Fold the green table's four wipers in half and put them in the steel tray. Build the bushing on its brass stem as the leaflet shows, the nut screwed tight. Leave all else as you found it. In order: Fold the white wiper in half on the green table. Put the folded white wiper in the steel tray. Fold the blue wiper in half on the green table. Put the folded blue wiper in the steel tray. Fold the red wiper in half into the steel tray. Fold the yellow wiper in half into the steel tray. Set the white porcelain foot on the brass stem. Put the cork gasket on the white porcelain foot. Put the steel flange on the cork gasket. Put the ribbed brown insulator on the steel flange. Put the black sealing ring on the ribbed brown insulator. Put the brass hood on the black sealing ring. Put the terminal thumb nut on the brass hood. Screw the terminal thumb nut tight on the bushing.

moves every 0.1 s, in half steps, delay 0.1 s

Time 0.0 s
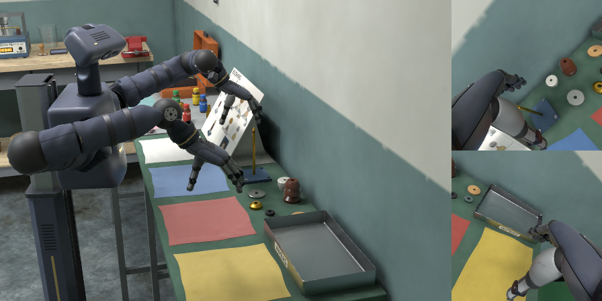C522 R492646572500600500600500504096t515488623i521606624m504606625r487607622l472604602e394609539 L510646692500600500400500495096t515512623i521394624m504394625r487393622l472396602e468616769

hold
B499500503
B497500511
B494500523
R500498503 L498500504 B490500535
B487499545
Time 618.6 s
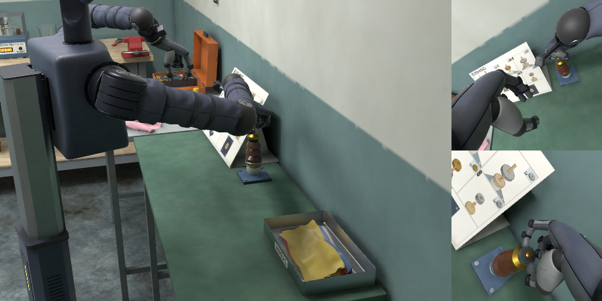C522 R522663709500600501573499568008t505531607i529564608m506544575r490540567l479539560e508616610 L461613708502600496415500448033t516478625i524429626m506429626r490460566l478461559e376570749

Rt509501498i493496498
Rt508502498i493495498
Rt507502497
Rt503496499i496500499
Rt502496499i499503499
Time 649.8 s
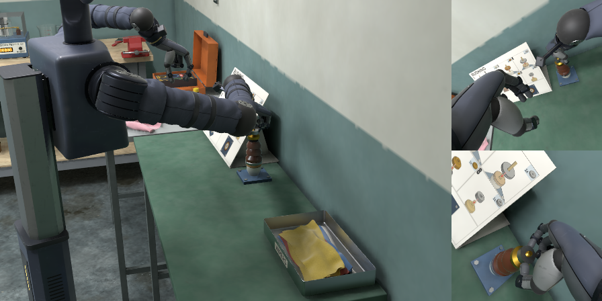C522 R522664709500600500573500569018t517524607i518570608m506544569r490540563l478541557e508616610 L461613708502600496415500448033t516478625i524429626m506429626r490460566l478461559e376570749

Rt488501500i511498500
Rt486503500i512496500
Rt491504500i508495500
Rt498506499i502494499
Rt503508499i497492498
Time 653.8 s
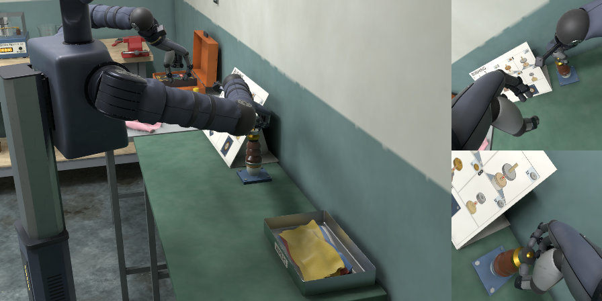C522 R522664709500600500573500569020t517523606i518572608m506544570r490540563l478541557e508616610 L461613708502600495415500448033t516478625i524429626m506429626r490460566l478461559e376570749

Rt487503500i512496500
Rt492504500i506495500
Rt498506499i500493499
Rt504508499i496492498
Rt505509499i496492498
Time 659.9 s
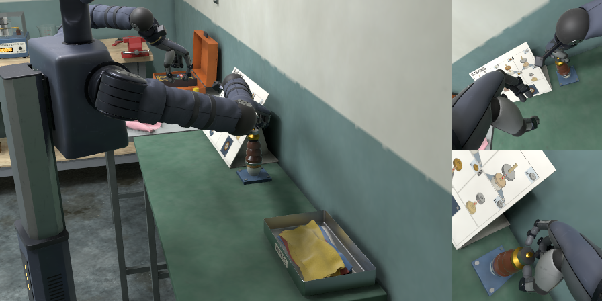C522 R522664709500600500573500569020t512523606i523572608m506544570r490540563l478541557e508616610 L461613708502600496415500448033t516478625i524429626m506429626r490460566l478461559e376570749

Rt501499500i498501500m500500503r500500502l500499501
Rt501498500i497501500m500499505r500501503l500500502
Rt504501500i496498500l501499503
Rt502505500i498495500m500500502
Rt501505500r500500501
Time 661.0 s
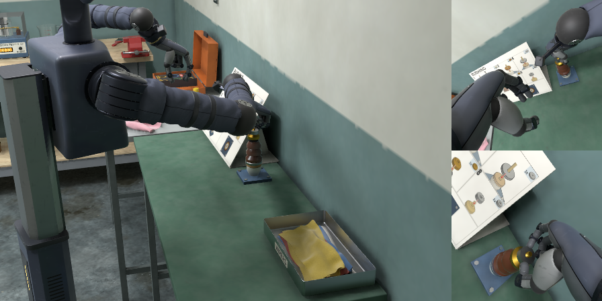C522 R522664708500600500573500568015t518526606i521568608m506544572r491540564l479539557e508616610 L461613708502600496415500448033t516478625i524429626m506429626r490460566l478461559e376570749

Rm500500497l501501498
Rm500500497r500500497l501501498
Rm500500497r499500497l500500498
Rm500500497l500500498
Rm500500497r500500497l500500498
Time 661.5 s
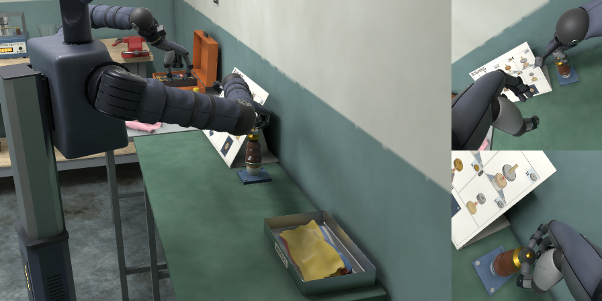C522 R522664709500600500573500569015t515526607i517568608m506544567r490540560l479540554e508616610 L461613708502600496415500448033t516478625i524429626m506429626r490460566l478461559e376570749

hold
Rm500501498r500501498l500501498
hold
hold
Rm500501499r500501499l500501499
hold
hold
Rr499502499
hold
R502500499
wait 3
R500500500
hold
hold
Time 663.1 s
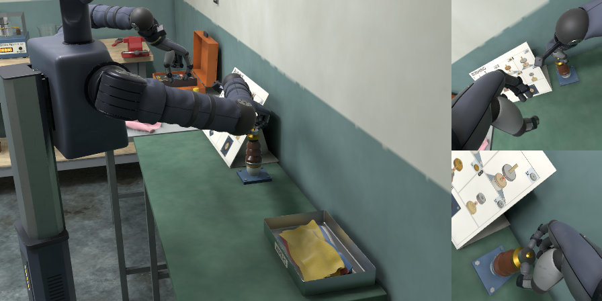C522 R522664709500600500573500569016t515526607i517568608m506546563r490543556l478542551e508616610 L461613708502600496415500448033t516478625i524429626m506429626r490460566l478461559e376570749

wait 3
R500500500502504499500
R500500500502508499500
R502500499500508500500
R502500499500508500500
R500500500500508500500
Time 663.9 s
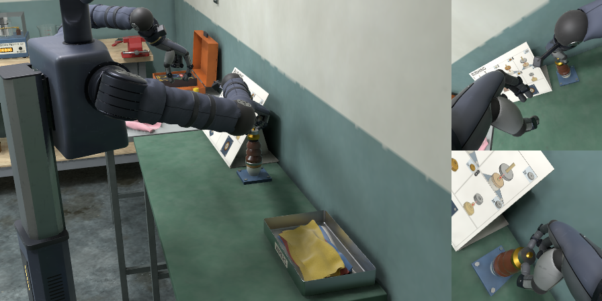C522 R522664709500600500576500565015t515526607i517568608m506546563r490543556l478542551e507616611 L461613708502600496415500448033t516478625i524429626m506429626r490460566l478461559e376570749

R500500500500508500500
R500500500500508500500
R499500498500508500500
R499500498499508498500
R499500498500508500500
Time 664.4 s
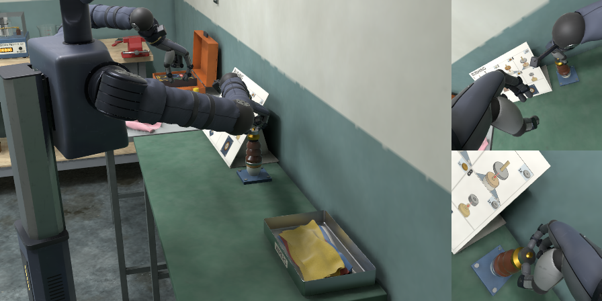C522 R522664709500600500580500560015t514526607i517567608m506546563r490543556l478542551e506616612 L461613708502600496415500448033t516478625i524429626m506429626r490460566l478461559e376570749

R499500498500508500500
R500500497500510500500
R502500499502510499500
R500500500502508499500
R499500498500508500500t508524488
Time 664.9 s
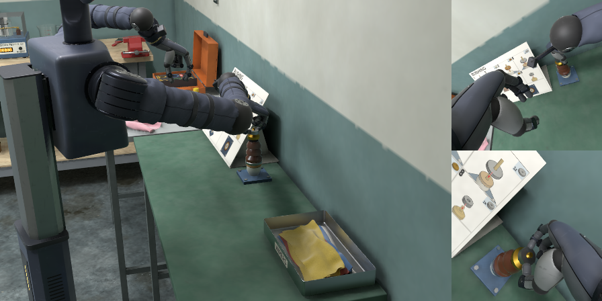C522 R522664709500600501585500553015t512526607i517567608m506546563r490543556l478542551e505616614 L461613708502600496415500448033t516478625i524429626m506429626r490460566l478461559e376570749

R499500498500508500500
R499500498500508500500
R499500498500508500500
R499500498500510500500
R499500498500510500500
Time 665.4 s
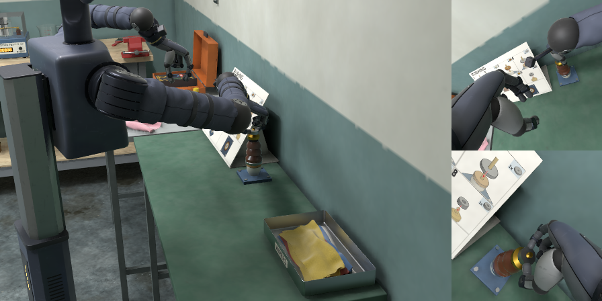C522 R522664709500600500588500548015t512527607i517567608m506546563r490543556l478542551e504616615 L461613708502600496415500448033t516478625i524429626m506429626r490460566l478461559e376570749

R499500498500510500500
R499500498500510500500
R499500498500510500500
R499500498500508500500
R499500498500508500500
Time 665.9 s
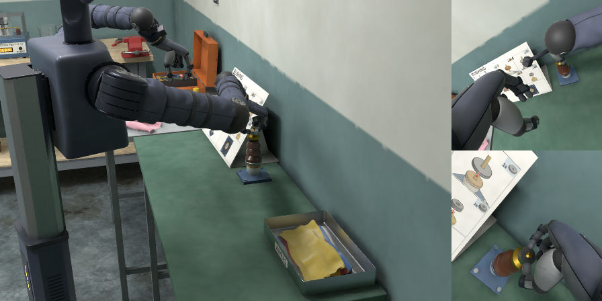C522 R522664709500600500591500541014t512527607i517567608m506546563r490543556l478542551e503616617 L461613708502600496415500448033t516478625i524429626m506429626r490460566l478461559e376570749

R499500498500510500500
R499500498500510500500t510524487
hold
hold
Rt506516493i502484493
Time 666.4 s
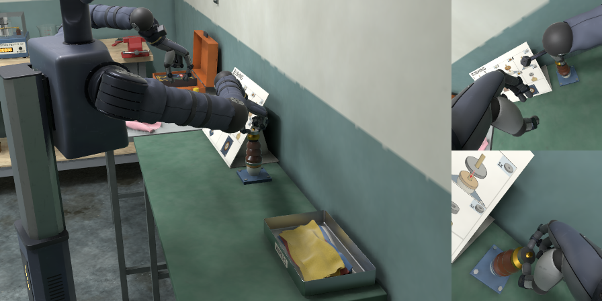C522 R522664709500600500593500536014t513527607i518567608m506546563r490543556l478542551e502616618 L461613708502600496415500448033t516478625i524429626m506429626r490460566l478461559e376570749

Rt501504499i500496499
Rt499499500i500501500
Rt499497500i500502500
Rt499496500i500504500
Rt500494501i500505500m500500501r500499501l500500501
Rt501491501i499511500m500499505r500498504l500498504
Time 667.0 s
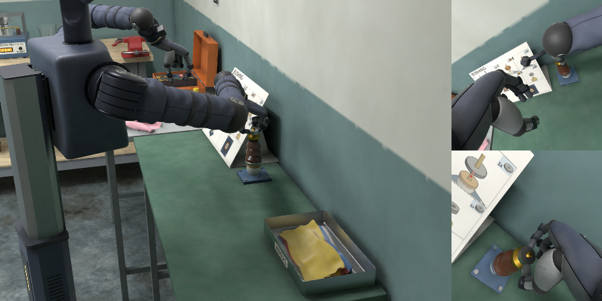C522 R522664709500600500593500536018t512524607i517569608m506546563r490543556l478542551e502617618 L461613708502600496415500448033t516478625i524429626m506429626r490460566l478461559e376570749

Rt502493501i499508500m500498507l500499503
Rt503495500i499505500m500498508r500499506l500499504
Rm500500506
Rm500500504l501498504
Rt501500500r500500502l501498503
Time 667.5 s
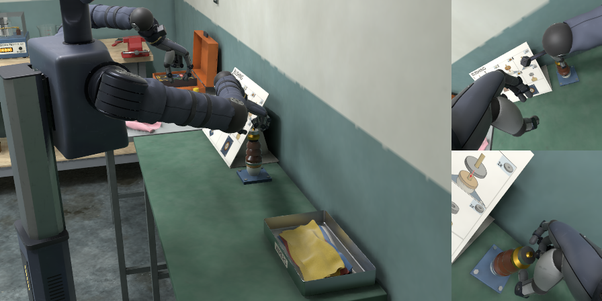C522 R522664709500600500593500536031t515515608i516579608m506543572r490541562l478541555e502617618 L461613708502600496415500448033t516478625i524429626m506429626r490460566l478461559e376570749

Rr500500502l501499503
Rm500500501r500500502
Rr500500502
hold
Rr500499501
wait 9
R500500500502486499500
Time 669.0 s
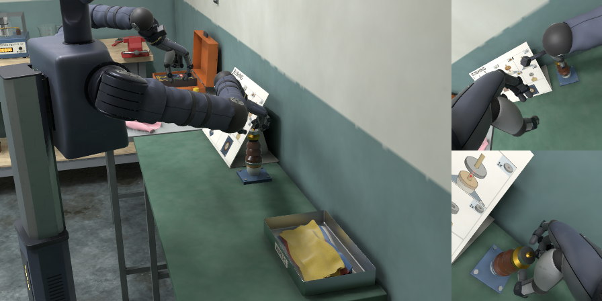C522 R522664709500600500593500536031t516515608i516579608m506544574r490540566l479539559e502617618 L461613708502600496415500448033t516478625i524429626m506429626r490460566l478461559e376570749

R500500500500472497500
R502500499499468498500
R502500499500468500500
R500498500501466502500
R500500500500466500500
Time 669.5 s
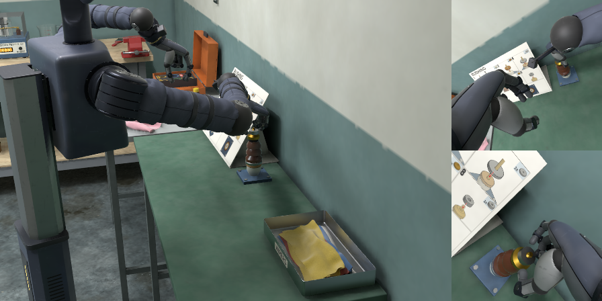C522 R522664709501600500582499558031t516515608i516579608m506544574r490540566l479539559e505617614 L461613708502600496415500448033t516478625i524429626m506429626r490460566l478461559e376570749

R500500500500468500500
R500500500500468500500
R502498499500468500500
R501498502501468502500e513490483
R501500502501466502500
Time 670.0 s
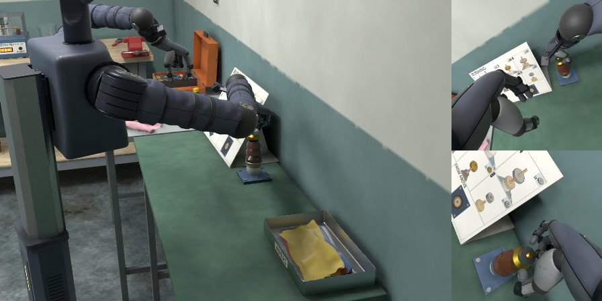C522 R522664709501600500560499580031t516515608i516579608m506544574r490540566l479539559e508617608 L461613708502600496415500448033t516478625i524429626m506429626r490460566l478461559e376570749

R502500499500470500500
R500498500500482500500
hold
R500500500
hold
Rt500503499i500496500
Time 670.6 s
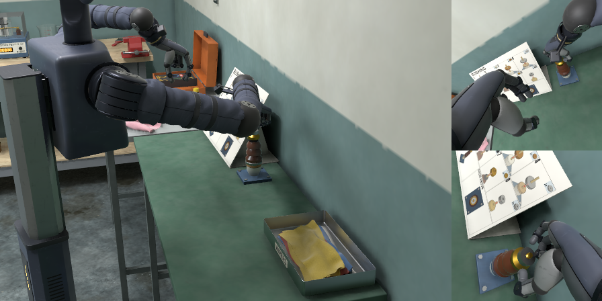C522 R522664709500600500545500589031t516515608i516579608m506544574r490540566l479539559e510615606 L461613708502600496415500448033t516478625i524429626m506429626r490460566l478461559e376570749

Rt501505499i501495500
hold
Rt501505499i501494499
Ri500494500
Ri500495500
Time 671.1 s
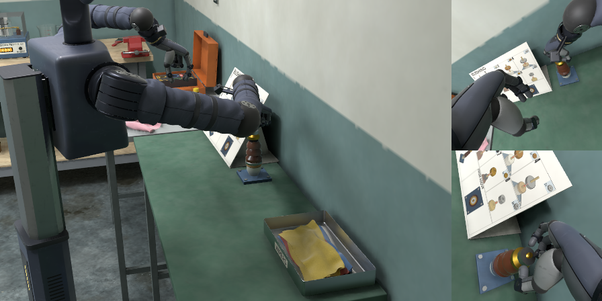C522 R522664709500600500545500589022t517521606i517572608m506544574r490540566l479539559e510615606 L461613708502600496415500448033t516478625i524429626m506429626r490460566l478461559e376570749

Rt500502500i500495500
Ri501495500
Rt501503501i501495500
Rt501504500i500500499
R499500498500498500500t501504500i500501499
Rt500504498i501494497m500500499
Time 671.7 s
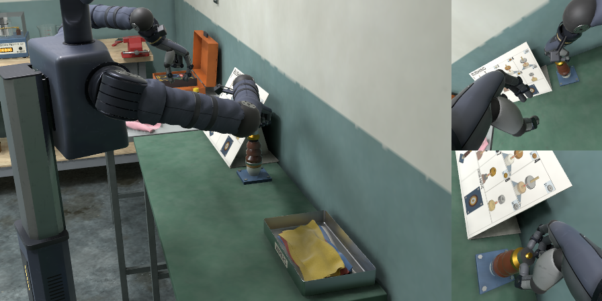C522 R522664709500600500545500589016t517524607i518566608m506544574r490540566l479539559e510615606 L461613708502600496415500448033t516478625i524429626m506429626r490460566l478461559e376570749

Rt501513495i503485493m500500497r500500497l500500498
Rt502521491i505477488l501500497
Rt502523489i504476486m500500497r500500497
Ri505476486m500500497r500500497l501501497
Rt502524488m500500497r500500497
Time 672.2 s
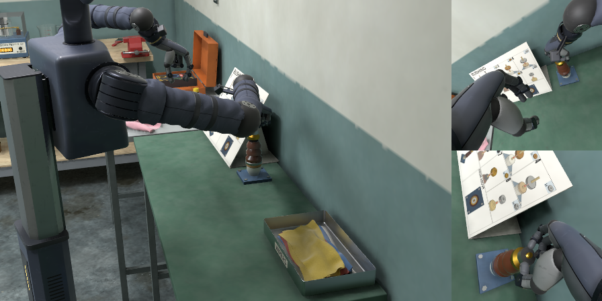C522 R522664709500600500545500590014t517526607i517566608m506544571r490540563l479539557e510615606 L461613708502600496415500448033t516478625i524429626m506429626r490460566l478461559e376570749

Rt502524488m500500497l500501498
Ri505476485m500500497r500501497l500500498
hold
Rm500500497r500501497l500501498
hold
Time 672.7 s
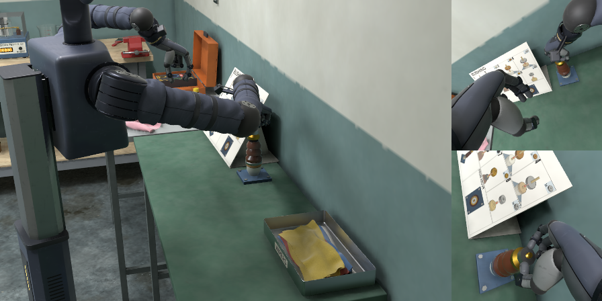C522 R522663709500600500545500590014t517526607i517566608m506544567r490540559l479540553e510615606 L461613708502600496415500448033t516478625i524429626m506429626r490460566l478461559e376570749

R500500500m500500497r500501498l500501498
hold
hold
Rm500501499r500501499
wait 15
R500500500500502500500
R500500500500506500500
R500500500500508500500
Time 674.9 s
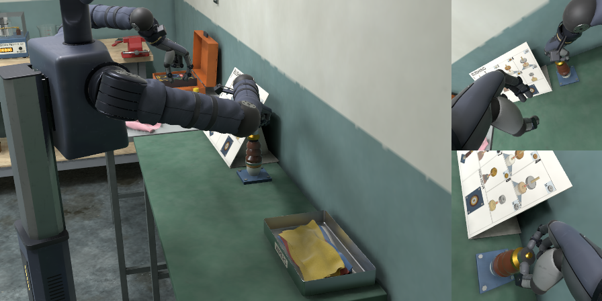C522 R522663709500600500545500589014t517526607i517566608m506545563r490542556l478541551e510615606 L461613708502600496415500448033t516478625i524429626m506429626r490460566l478461559e376570749

R500500500500508500500
R500500500500508500500
R500500497500508500500
R500500497500508500500
R502500499500510500500
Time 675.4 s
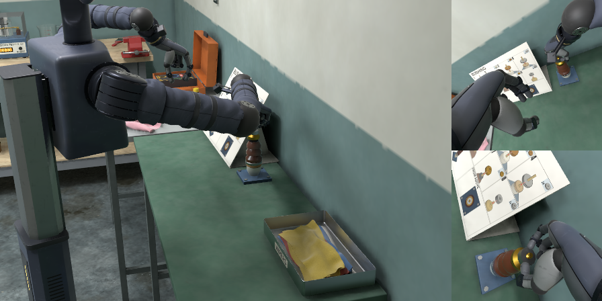C522 R522663709500600500551500586014t515526607i517566608m506545563r490542556l478541551e510616607 L461613708502600496415500448033t516478625i524429626m506429626r490460566l478461559e376570749

R502500499502510499500
R500500497500508500500
R502500499500508500500
R502500499500510500500
R502500496500510500500
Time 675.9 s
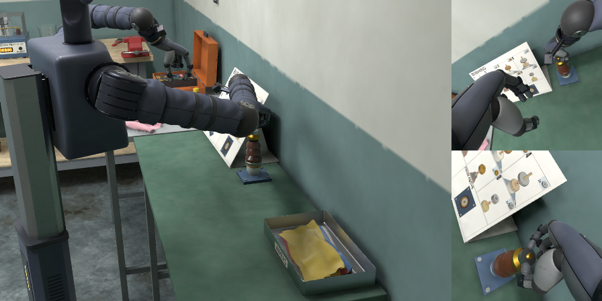C522 R522663709500600500557500582014t514526607i517566608m506545563r490542556l478541551e509616608 L461613708502600495415500448033t516478625i524429626m506429626r490460566l478461559e376570749

R502500496500510500500
R502500496500510500500
R502500496500508500500t508524487r499501500l500501500
R502500496500506500500
R502500496498506501500
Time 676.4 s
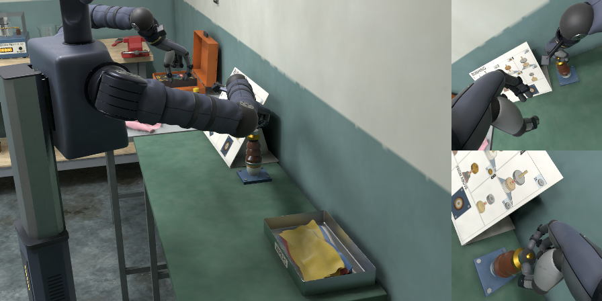C522 R522663709500600501562499578014t513527607i517566608m506545563r490542556l478541551e509616608 L461613708502600495415500448033t516478625i524429626m506429626r490460566l478461559e376570749

hold
R500500497500506500500
hold
hold
R502500496500504500500
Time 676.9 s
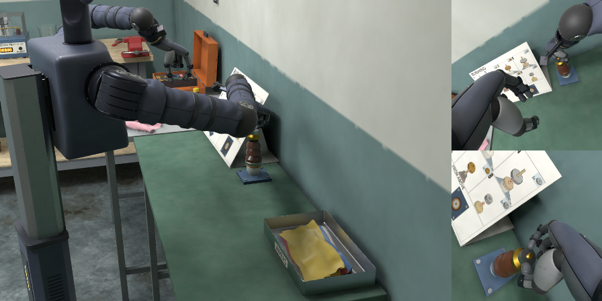C522 R522663709500600501564499577014t514527607i518566608m506545563r489543556l478542551e508616609 L461613708502600495415500448033t516478625i524429626m506429626r490460566l478461559e376570749

R502500496500506500500
hold
R502500496498506501500
hold
R500500497500506500500
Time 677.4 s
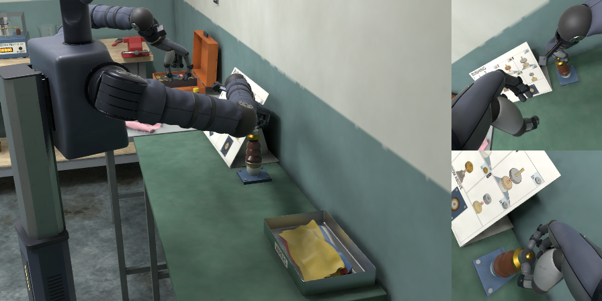C522 R522663709500600500566500575014t514527607i518566608m506545563r489543556l478542551e508616609 L461613708502600495415500448033t516478625i524429626m506429626r490460566l478461559e376570749

hold
R500500497500506500500t509524487i505476485
hold
hold
R500500497500506500500
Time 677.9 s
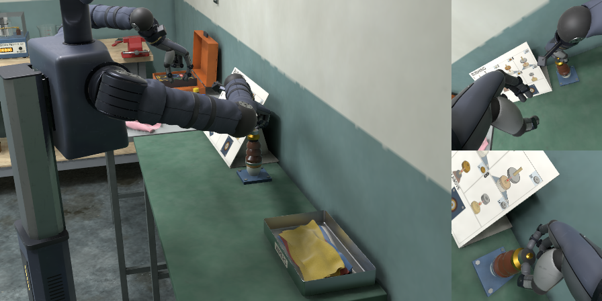C522 R522663709500600501568499573014t514527607i518566608m506545563r489543556l478542551e508617609 L461613708502600495415500448033t516478625i524429626m506429626r490460566l478461559e376570749

hold
hold
R500500497500506500500
hold
hold
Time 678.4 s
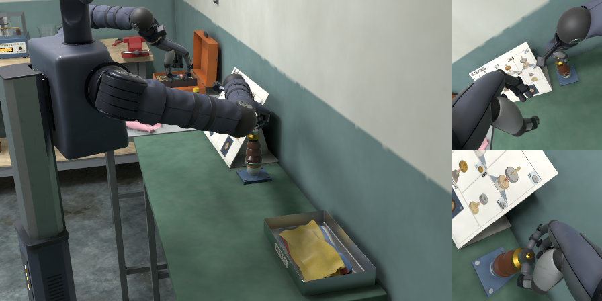C522 R522663709500600501570499571014t514527607i518566608m506545563r489543556l478542551e508617610 L461613708502600495415500448033t516478625i524429626m506429626r490460566l478461559e376570749

R500500497498506501500
hold
R500500497500506500500
Rt510524487i505476486
R500500497500506500500
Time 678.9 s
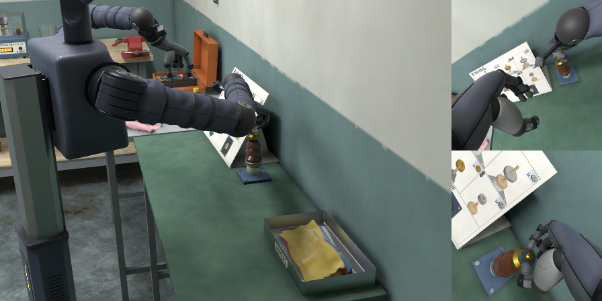C522 R522663709500600501571499570014t514527607i518566608m506545563r489543556l478542551e507617610 L461613708502600495415500448033t516478625i524429626m506429626r490460566l478461559e376570749

hold
R500500497500506500500
hold
R500500497500506500500
hold
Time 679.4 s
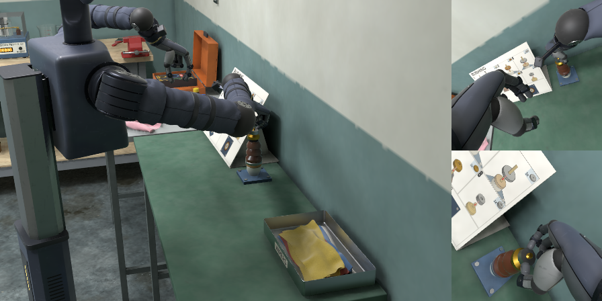C522 R522663709501600500573499568014t515526607i517566609m506545563r489543556l478542551e507617611 L461613708502600495415500448033t516478625i524429626m506429626r490460566l478461559e376570749

R500500497500506500500
hold
R500500497500506500500
hold
hold
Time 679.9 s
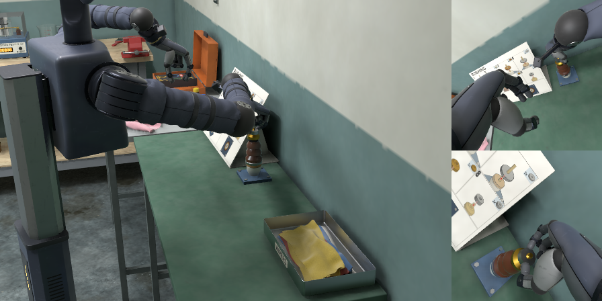C522 R522663709501600500575499567014t515526607i517566609m506545563r489543556l478542551e507617611 L461613708502600495415500448033t516478625i524429626m506429626r490460566l478461559e376570749

Rt508519491i504481490
Rt503507498i501493498
Rt499499500i499501500
Rt497498500i497502500
Rt499496501i499504500
Rt499495501i499504500
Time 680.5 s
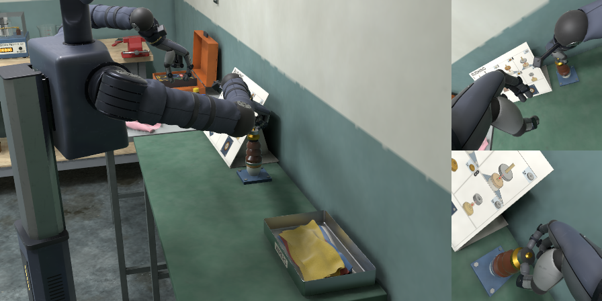C522 R522663709501600500575499566016t515525607i517567609m506545563r489543556l478542551e507617611 L461613708502600496415500448033t516478625i524429626m506429626r490460566l478461559e376570749

Rt499489501i498513499m500499505r500498503l501498503
Rt500492500i498510499m500498507r501497504l501497504
Rt501495499i499507499m500498508r500498507l500499503
Ri500501500m500500506r500499505l501498503
Rm500501505r500500504l501498503
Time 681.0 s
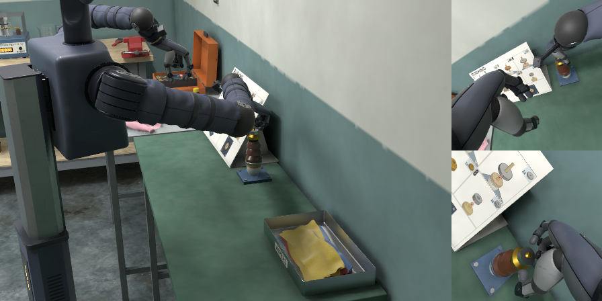C522 R522664709501600500576499566031t515515608i516579608m506543569r490540560l478540554e507617611 L461613708502600496415500448033t516478625i524429626m506429626r490460566l478461559e376570749

Rl501498503
Rr500500502l500500502
Rr500500502
Rl500501501
Rl500500501
Rl500500501
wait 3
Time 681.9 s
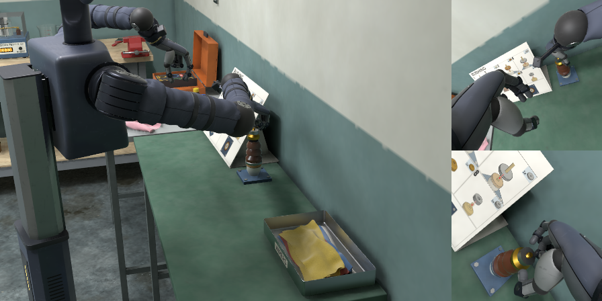C522 R522663709501600500575499566032t515515607i516579608m506544574r490540566l478539559e507617611 L461613708502600496415500448033t516478625i524429626m506429626r490460566l478461559e376570749

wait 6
R500500500500486500500
R500500500500474500500
R502500499500468500500
R502500499500466500500
R500498500501466502500
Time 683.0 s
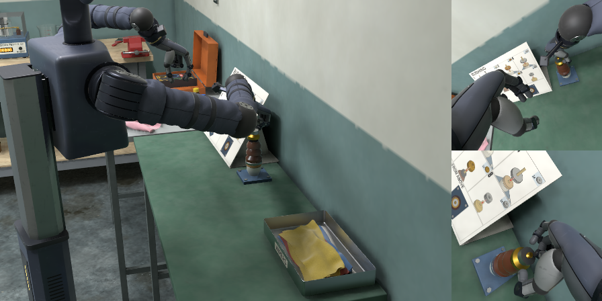C522 R522664709501600500562499579032t515515607i516579608m506544574r490540566l478539559e508617609 L461613708502600496415500448033t516478625i524429626m506429626r490460566l478461559e376570749

R500498500501468502500
R500500500500468500500
R501500502500468500500
R501500502500468500500
R500500500500466500500
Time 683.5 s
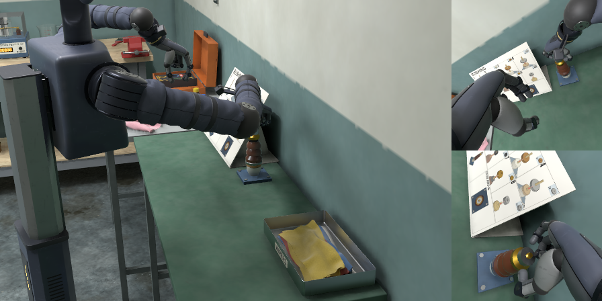C522 R522663709500600500535500594032t515515607i516579608m506544574r490540566l478539559e510616606 L461613708502600496415500448033t516478625i524429626m506429626r490460566l478461559e376570749

R500500500500466500500e503490498
R500498500500470500500
R500498500500482500500
hold
hold
